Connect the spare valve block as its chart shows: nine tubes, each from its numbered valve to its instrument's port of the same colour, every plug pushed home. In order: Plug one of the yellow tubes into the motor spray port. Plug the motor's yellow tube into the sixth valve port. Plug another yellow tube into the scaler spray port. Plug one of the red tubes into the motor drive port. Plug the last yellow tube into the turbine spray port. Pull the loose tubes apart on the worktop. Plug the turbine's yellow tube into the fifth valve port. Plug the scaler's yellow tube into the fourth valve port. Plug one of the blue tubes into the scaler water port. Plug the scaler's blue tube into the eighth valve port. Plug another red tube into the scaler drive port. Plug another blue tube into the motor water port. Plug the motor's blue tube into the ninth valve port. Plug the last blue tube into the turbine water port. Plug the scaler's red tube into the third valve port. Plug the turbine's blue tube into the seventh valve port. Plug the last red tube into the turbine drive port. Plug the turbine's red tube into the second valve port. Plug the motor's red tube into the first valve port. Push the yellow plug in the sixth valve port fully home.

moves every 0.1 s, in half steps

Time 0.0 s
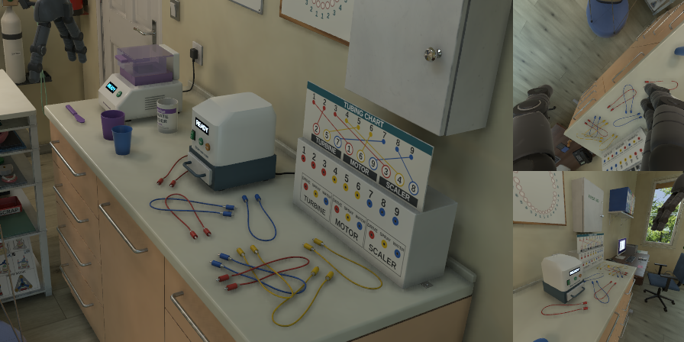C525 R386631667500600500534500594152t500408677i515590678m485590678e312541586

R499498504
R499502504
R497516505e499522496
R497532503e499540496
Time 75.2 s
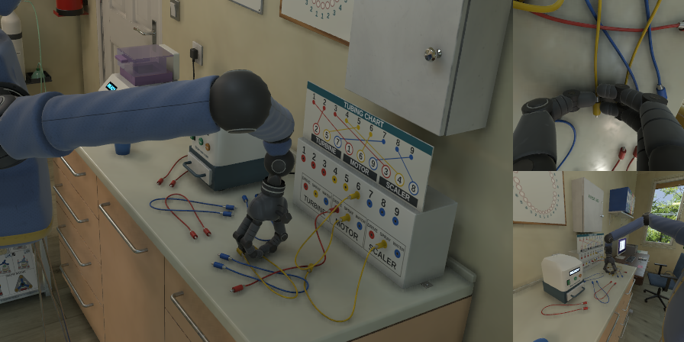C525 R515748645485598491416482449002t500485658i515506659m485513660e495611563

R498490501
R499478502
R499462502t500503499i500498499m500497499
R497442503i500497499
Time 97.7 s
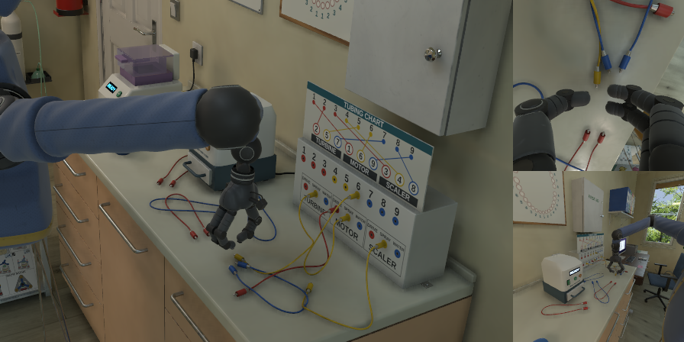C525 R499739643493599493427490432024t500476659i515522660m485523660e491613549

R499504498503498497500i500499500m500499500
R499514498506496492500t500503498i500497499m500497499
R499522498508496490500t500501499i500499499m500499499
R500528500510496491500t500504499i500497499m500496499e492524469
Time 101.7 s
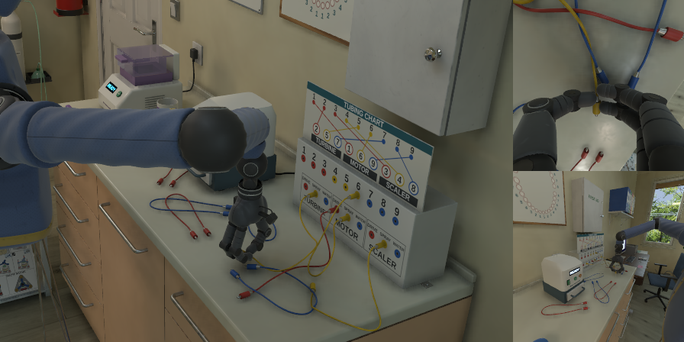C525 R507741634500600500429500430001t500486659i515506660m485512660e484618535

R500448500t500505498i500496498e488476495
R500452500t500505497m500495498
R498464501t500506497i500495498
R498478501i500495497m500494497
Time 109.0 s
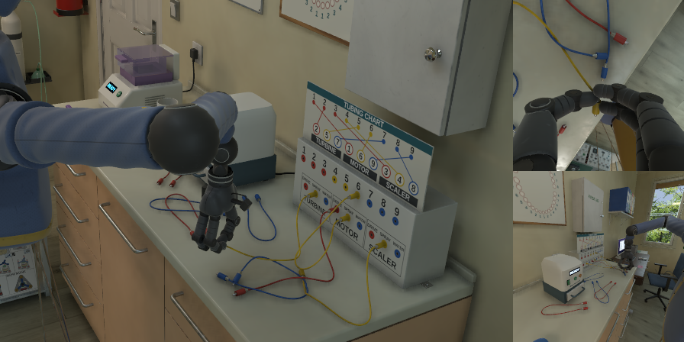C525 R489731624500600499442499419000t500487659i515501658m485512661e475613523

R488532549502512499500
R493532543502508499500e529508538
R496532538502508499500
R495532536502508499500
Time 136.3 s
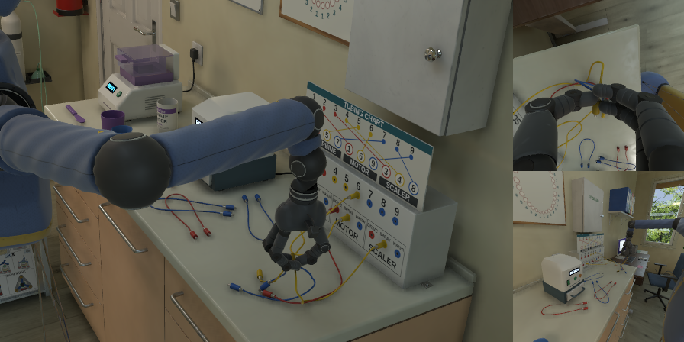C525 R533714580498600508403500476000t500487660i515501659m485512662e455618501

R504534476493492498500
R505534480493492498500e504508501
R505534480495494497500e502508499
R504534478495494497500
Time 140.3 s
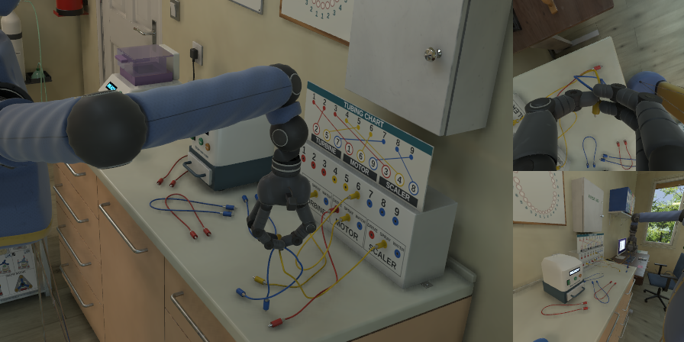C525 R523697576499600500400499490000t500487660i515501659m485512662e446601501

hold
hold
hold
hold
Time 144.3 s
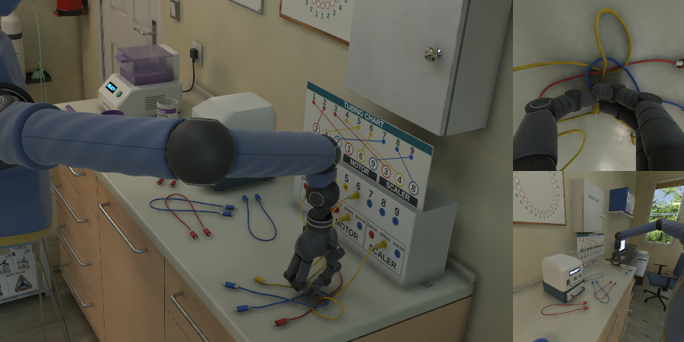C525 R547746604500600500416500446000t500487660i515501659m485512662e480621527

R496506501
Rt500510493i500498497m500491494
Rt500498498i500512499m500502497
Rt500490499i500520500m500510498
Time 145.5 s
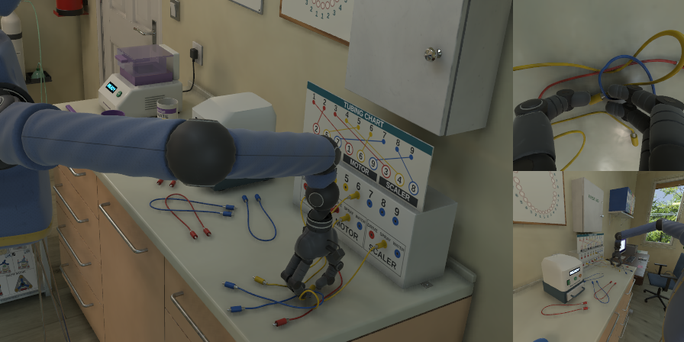C525 R547745604500600500416500446024t500476658i515523660m485522660e480621527

R497474503i500499500
R496468501
R498460501
R498456501
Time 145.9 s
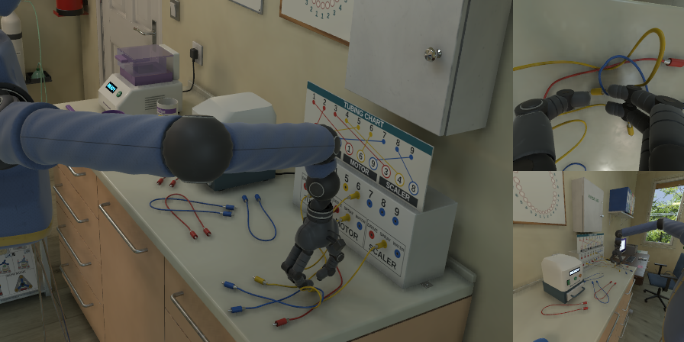C525 R547738604500600500416500446024t500476659i515523660m485522660e479619526

R499460502
R498470501
R498480501e499490502
R496488501
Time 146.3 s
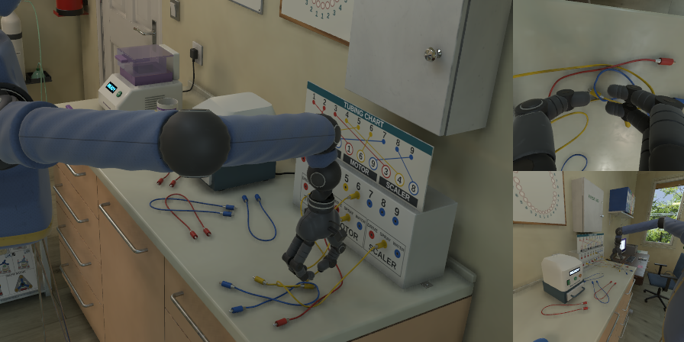C525 R547733604500600500416500446024t500476659i515523660m485522660e478616526

hold
hold
R499496502
hold
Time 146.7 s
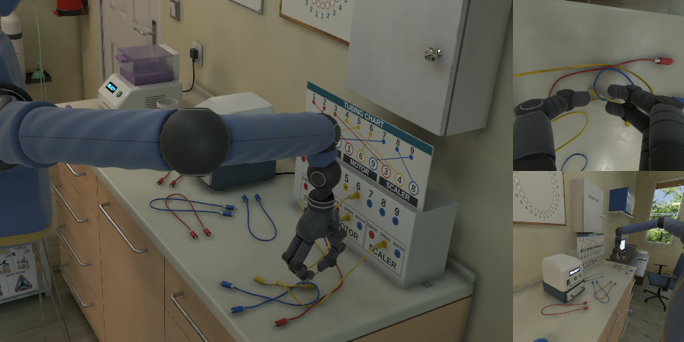C525 R547733604500600500416500446024t500476659i515523660m485522660e478615526

hold
R496490501
R496482501
R498468501
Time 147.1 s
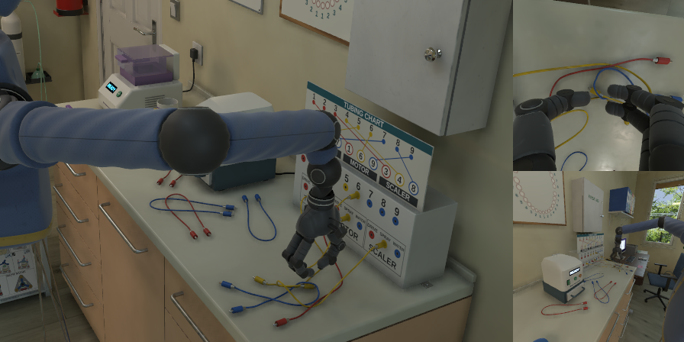C525 R547731604500600500416500446024t500476659i515523660m485522660e477615526

R496458501
R491452505499498498500
R481452507499496498500
R462466514500492500500
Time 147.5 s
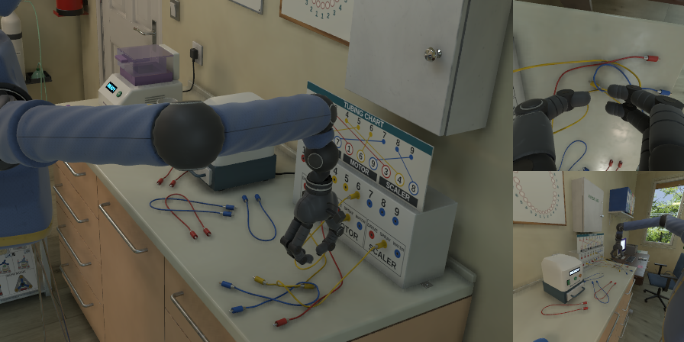C525 R544721605501600500417501444024t500476659i515523660m485522660e475612524

R442488522499488502500e492494492
R423512529498482501500e493500491
R411528537500478500500e494510487
R402538537501476502500e497518488
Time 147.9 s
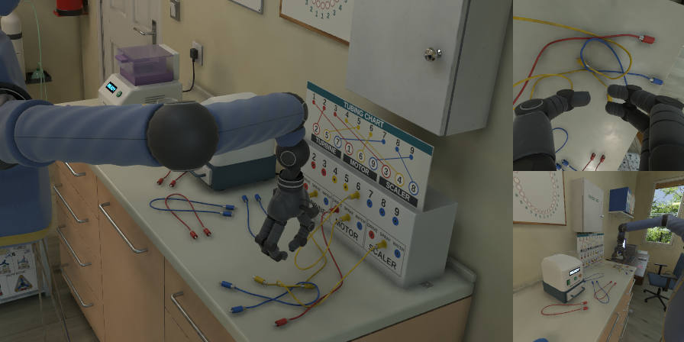C525 R527725611501600500426501433024t500476659i515523660m485522660e473611522

R406542536501476502500e499518490
R423542529501480502500
R442540522501486502500
R461536515501492502500
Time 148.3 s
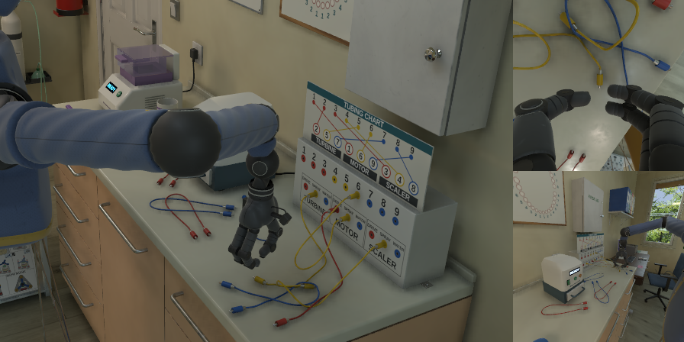C525 R512735617501600499435500424024t500476659i515523660m485522660e474615522

R479528508
R490518503502498499500
R496508501
R496500501
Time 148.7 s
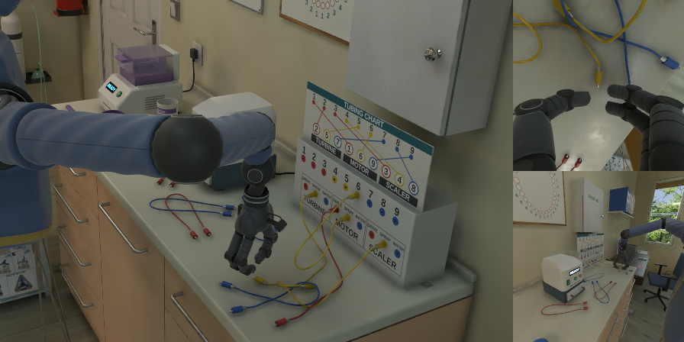C525 R511739617501600500436501423024t500476659i515523660m485522660e475617522

R497498503
hold
hold
hold
R503500497t500501500
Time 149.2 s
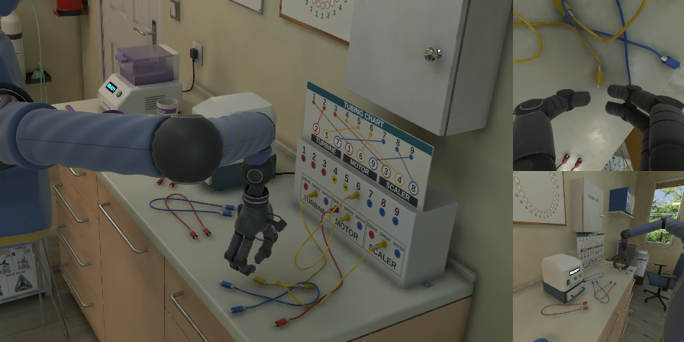C525 R511739617501600500436501423024t500476659i515523660m485522660e475617522

R512504491500498500500t500505498i500496499m500496499
R522508482499494502500t500501500i500499500m500499500
R531514477499492502500t500505497i500495498m500495498
R530518479500494500500t500500501i500499501m500499501e499508496
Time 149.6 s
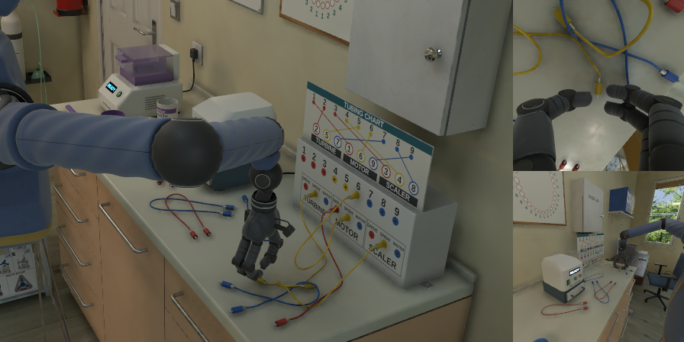C525 R516741614499600500439499421019t500479658i515520659m485520659e475619521

R522518483500496500500t500502499i500498499m500498499
R512516491t500498502i500501501m500501501
R503518497499498498500t500499501i500500501
R498516501
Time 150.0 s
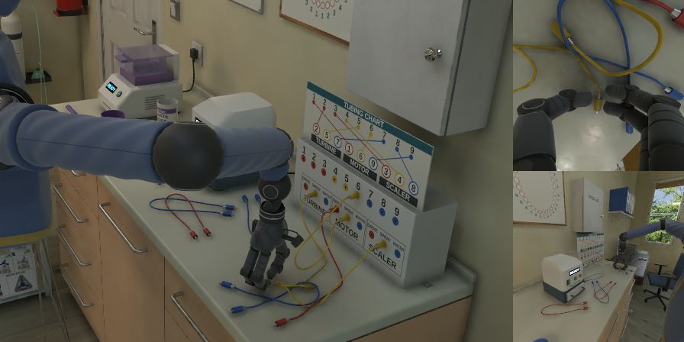C525 R520746611499600500441499419017t500479658i515519660m485519659e475620521

R496512501
R496506501
hold
hold
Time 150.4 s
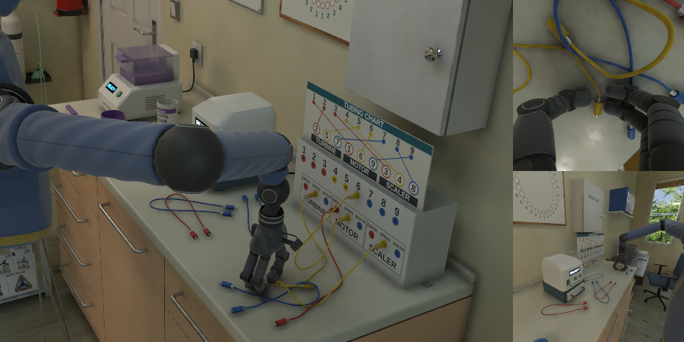C525 R520748611500600500441500419018t500479658i515519660m485519660e476621521

Rt500504500i500495499m500496500
Rt500505500
Ri500495500m500495500
Rt500504500i500495500m500495500
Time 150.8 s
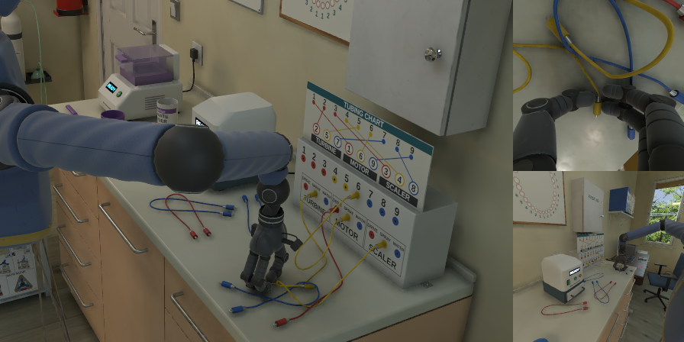C525 R520748611500600500441500419008t500484658i515514660m485515660e476621521

Rt500503500i500496500m500495500
Rt500500501i500495500m500501500
Rt500498500i500495500m500501500
hold
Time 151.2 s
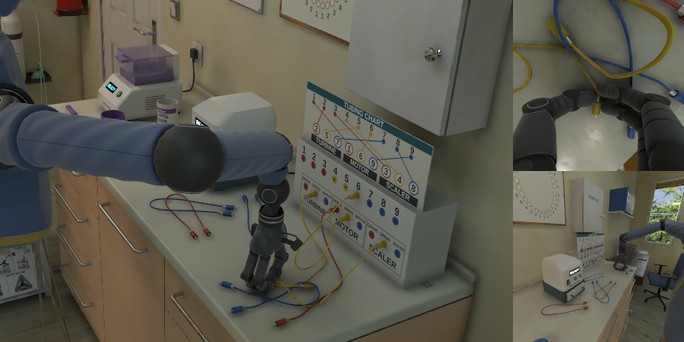C525 R520748611500600500441500419005t500484659i515509660m485515660e476621521

Rt500505497i500498498m500495498
Rt500510494i500496496m500491496
Rt500507497i500498498m500494498
Rt500505498m500495498
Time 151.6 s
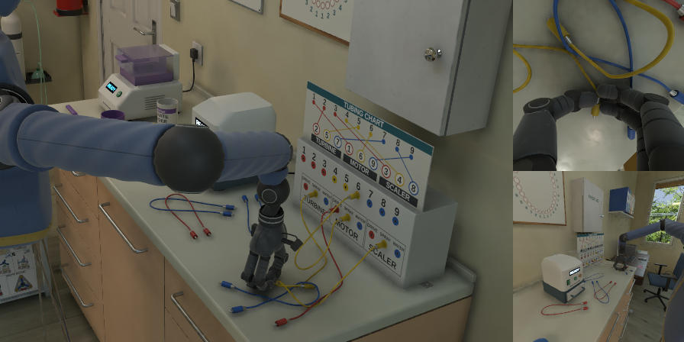C525 R520748611500600500441500419000t500487657i515507658m485512659e476621521

hold
Rt500505498m500494498
Ri500498499
hold
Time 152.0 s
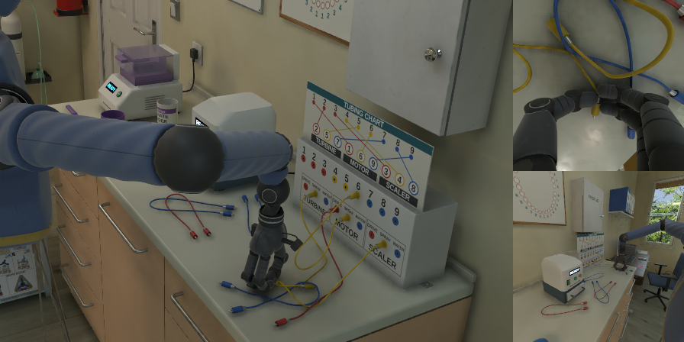C525 R520748611500600500441500419000t500488658i515507658m485512660e476621521

R498494501t500505497
R498486501
R496472501
R497456503
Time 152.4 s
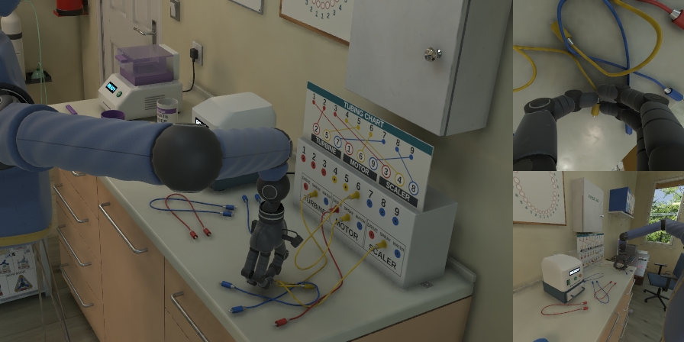C525 R519745611500600500441500419000t500488658i515507658m485512660e475621521

R497438505500502500500
R496426507500504500500e489472499
R491426519500510500500t500506497i500497499m500493497e493466506
R484438533498520501500t500508496i500496498m500492496
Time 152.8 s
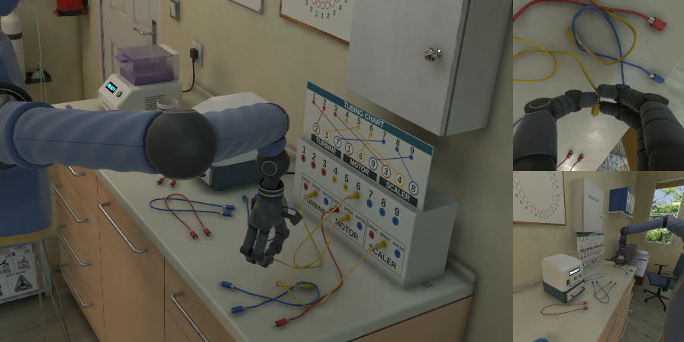C525 R518730614500600500436500423000t500488658i515506658m485512660e472614520

R477454554499532502500t500509495i500495498m500491496
R469470569501542502500t500510494i500494497m500489495
R465484578501548502500t500512493i500493496m500488494e529486546
R461488585502552501500t500513491i500492495m500487493e531484554
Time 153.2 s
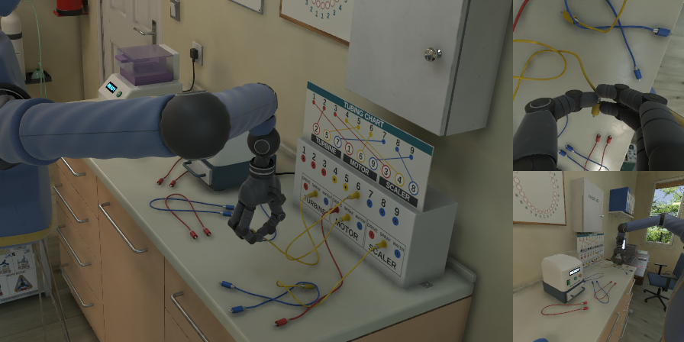C525 R512724629499600500415500448000t500489658i515505658m485512660e478609529

R460490588502552501500
R460488590502554501500m500486493
R467488584502554501500t500513492
R479484574502552501500e526490555
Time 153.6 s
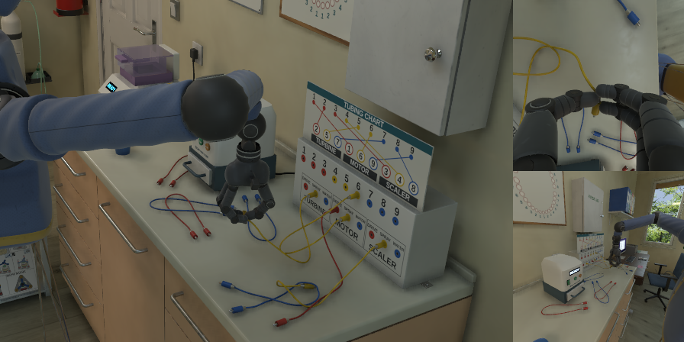C525 R505722648500600502401500486000t500489658i515505658m485512660e485607543

R503474557502550501500
R524466543502550499500
R549458526502546499500
R566452515502546499500e496470516
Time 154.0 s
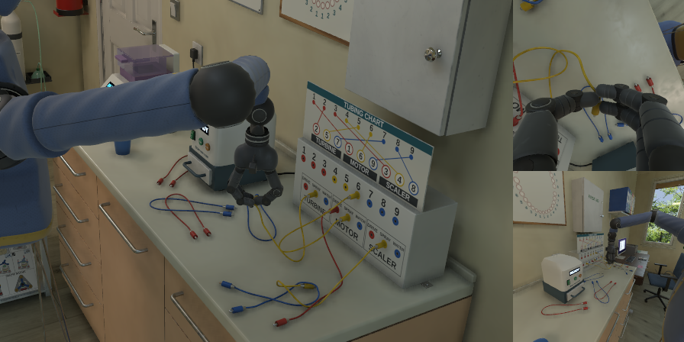C525 R512715656500600503403500523000t500489658i515505658m485512660e488603551

R577452508502544499500e489454520
R580450505501544498500e495468520
R584454504501546498500e503488520
R586460505501548498500e509496525
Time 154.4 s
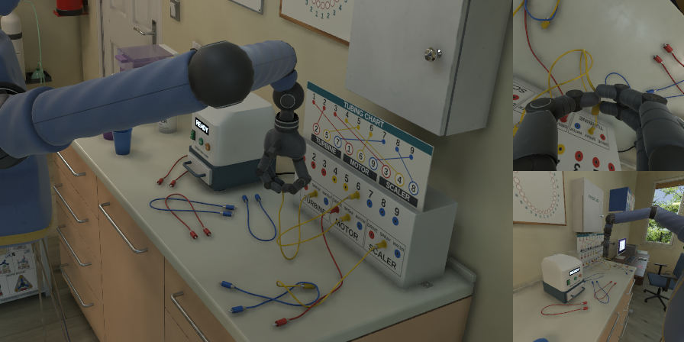C525 R531705657502600504416499555000t500489658i515505658m485512660e487596556

R586470505499548498500e513502532
R586476505499546498500e516504537
R577488508499540498500e518508535
R567498509499534496500e518510535
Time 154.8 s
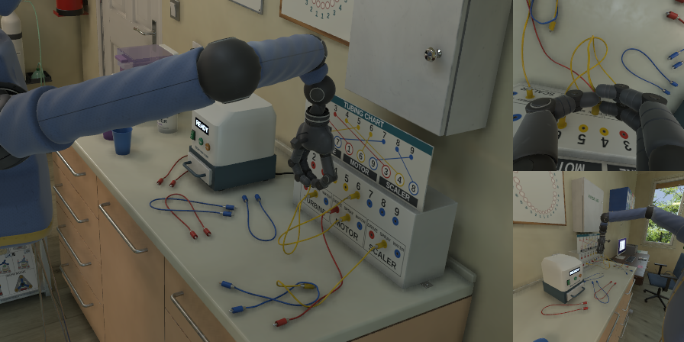C525 R550702658503600503439499579000t500489658i515505658m485512660e490596563

R553508510499524496500
R539516512499512498500
R524518512499506498500t500512492i500493496m500487494
R515514510t500511493i500494497m500488494
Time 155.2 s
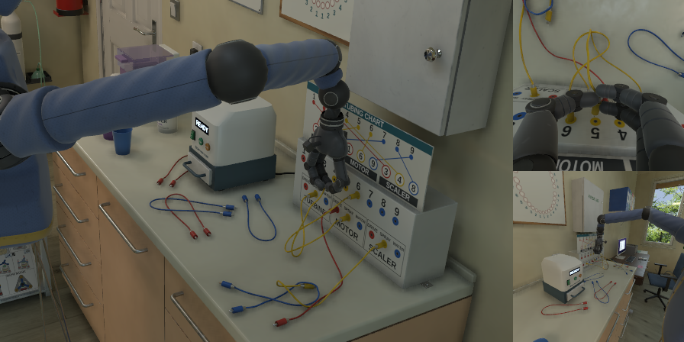C525 R558706660503600503447500585000t500489658i515505658m485512660e493598570

R508510506t500509494i500495497m500489495
R504504505t500506497i500497499m500492497
hold
hold
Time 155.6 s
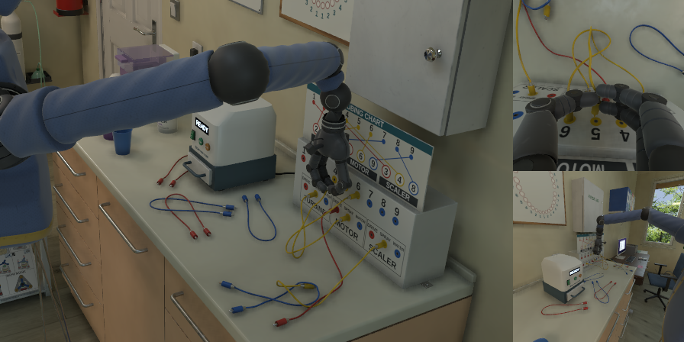C525 R559707661504600503447500585000t500488659i515505659m485512661e494600571

Rt500507496
hold
hold
R501500504501494498500
R504502507501490498500
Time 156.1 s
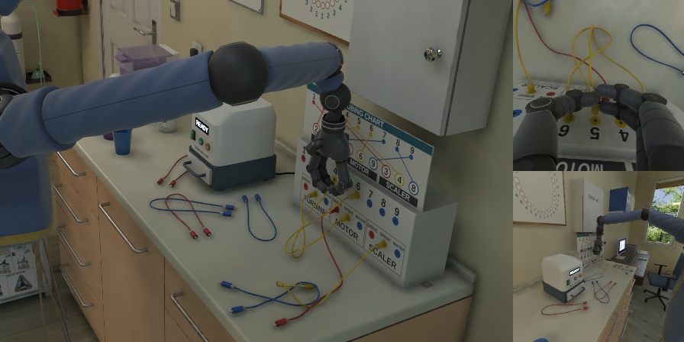C525 R560707661505600503444500583000t500488659i515506660m485512661e494600571

R507502509500490500500
R507500509500490500500
R507500509
R508498506
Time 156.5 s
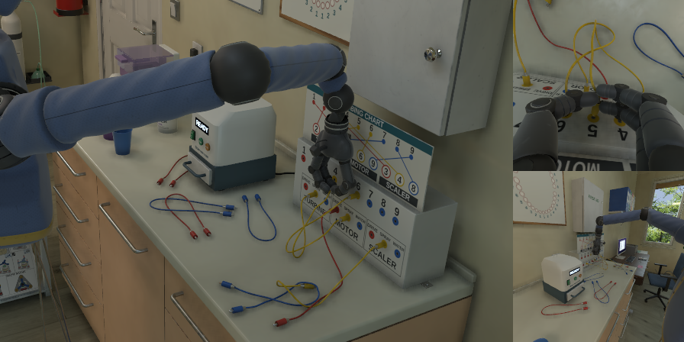C525 R562708663504600504440500580000t500488659i515506659m485512661e495600573

R505496505
R504496505
hold
Rt500508495i500495497m500491496
Rt500510494i500494496m500489495
Rt500511493i500493496m500488494
Rt500513492i500492495m500487493
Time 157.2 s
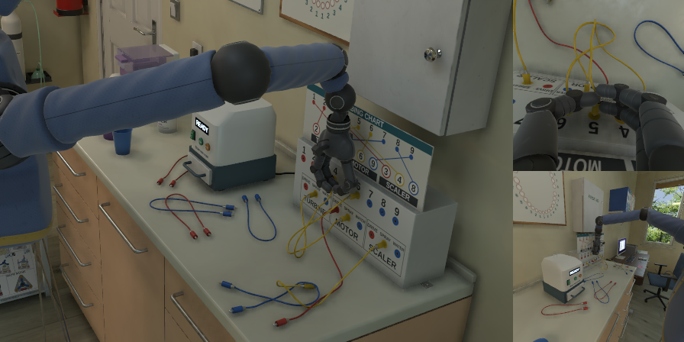C525 R563708664504600504440500580000t500489659i515505659m485512661e495600574

Rt500514490i500491494m500485492
R501496504
R503496503i500491494
R504498505
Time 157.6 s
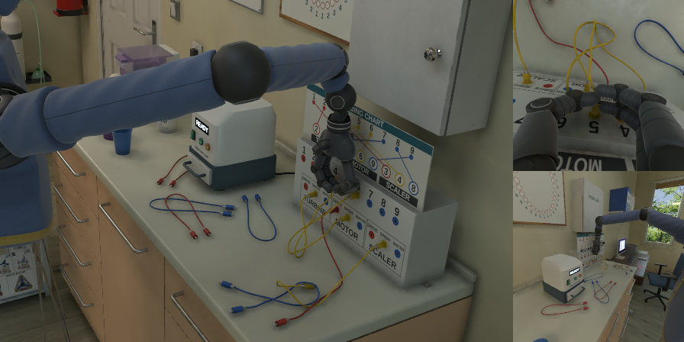C525 R563708664504600504440500580000t500489659i515505659m485512661e495600574

R507498509
R511496509
R511496509
R508498508
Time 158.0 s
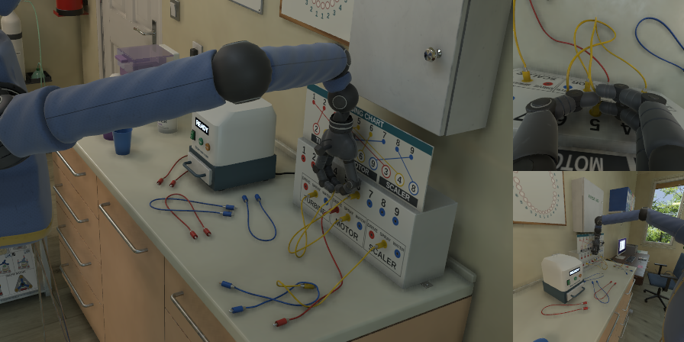C525 R565708664504600503440500580000t500489659i515505659m485512661e496601576

R507496509
hold
hold
R499498502
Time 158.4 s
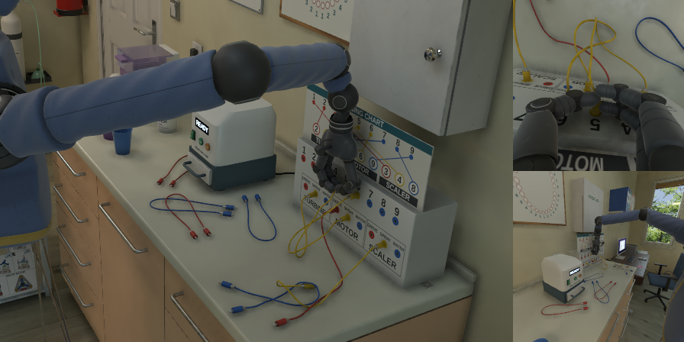C525 R565708664505600504440500580000t500489659i515505659m485512661e496601576

hold
hold
hold
R496496501
hold
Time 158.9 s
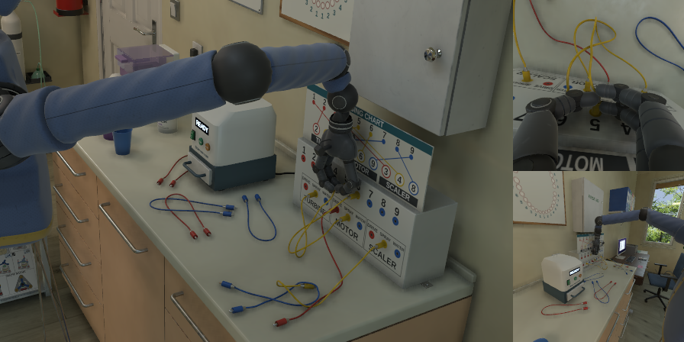C525 R564708664505600504440500580000t500489659i515505659m485512661e496601575

hold
hold
R496496501
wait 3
Rt500514491
R501496504t500510493i500495496m500489494
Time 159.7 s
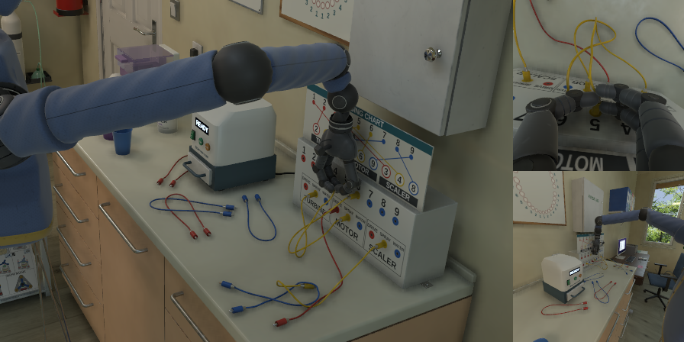C525 R564708664505600504440500580000t500489659i515505659m485512661e495601575

R506496507t500501497i500504499m500497497
Rt500494500i500510501m500503499
Rt500493500i500511500m500504499
Rt500493501i500510501m500504500
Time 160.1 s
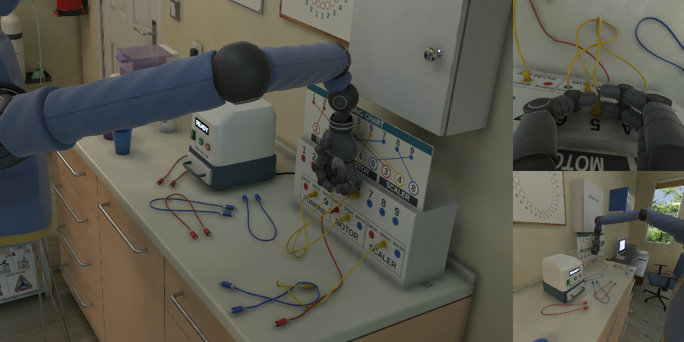C525 R565708664504600503440500580005t500486658i515513660m485514660e496601576

Rt500493501i500504500m500503500
Rt500493502m500501500
R505496505t500493502
R505496503
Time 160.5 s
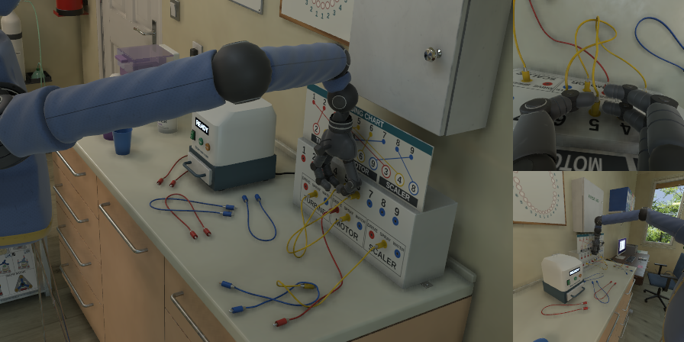C525 R564708665504600503440500580011t500483657i515517660m485517660e496601576

R504496501
R502496499t500494503
R500494500t500494503
R498490499t500494503
